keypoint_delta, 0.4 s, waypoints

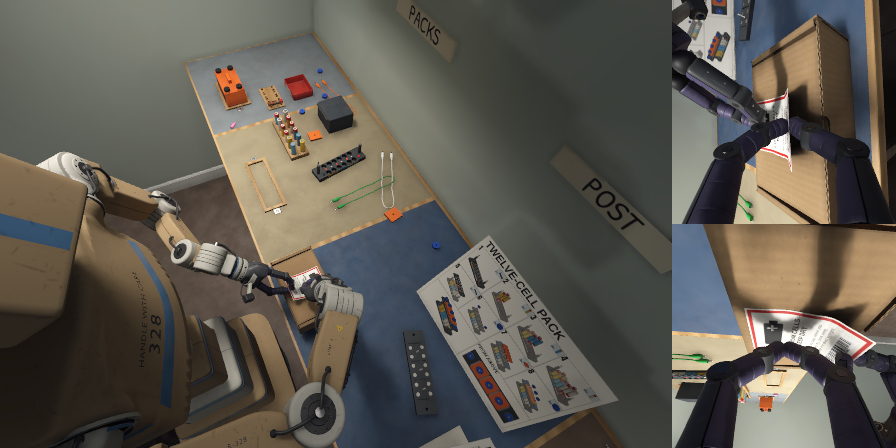R -41 919 341, -26 83 49, -88 0 -48, 0, tips 0 -6 145, 0 5 146. L -102 916 320, 79 60 -9, -60 75 -29, 0, tips 0 11 145, 0 -2 144. Base. Camera 1869, 3 86 50, 100 -3 0

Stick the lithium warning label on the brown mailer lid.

R497511499500500499500500499t500504498i500492496 L501500500499500499499500499t500495498i500508496 B500500500
